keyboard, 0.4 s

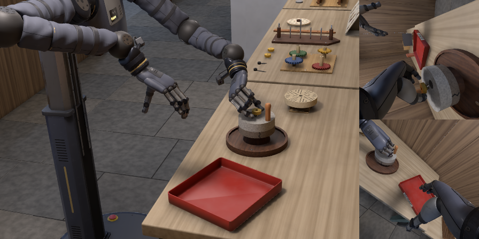R -81 639 1369, 0 100 0, 97 0 -24, 96, tips 15 -12 123, 21 106 124, 4 106 125, -13 107 122, -28 104 102. L 188 745 1542, 61 64 -46, 60 0 80, 28, tips 11 -14 125, 15 -69 125, 7 -44 74, -10 -41 66, -22 -39 60. Camera 859, -3 44 90, 100 6 0

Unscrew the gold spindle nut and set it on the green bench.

R> a2 L> d2 r1 w41 x13 thumb 1 -2 -1
